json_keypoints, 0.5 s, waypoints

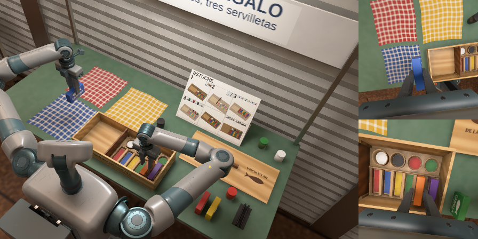R 442 -37 81, 0 0 -100, 0 -100 0, 33. L 520 450 266, 0 0 -100, 0 -100 0, 27. Base. Camera -221 -472 1390, 59 26 -77, 49 -87 8
{"right": {"points": [441.7, -36.9, 201.4, 441.6, -10.4, 81.3, 441.6, -63.9, 81.4]}, "left": {"points": [520.1, 450.9, 386.2, 520.3, 426.8, 266.3, 520.1, 474.2, 266.1]}, "base": [0.0, 0.0, 0.000]}

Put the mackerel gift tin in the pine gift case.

{"right": {"points": [433.5, -100.4, 243.2, 433.3, -68.5, 123.1, 433.3, -132.9, 123.3]}, "left": {"points": [519.8, 450.6, 386.7, 520.1, 430.0, 266.8, 520.0, 470.6, 266.7]}}
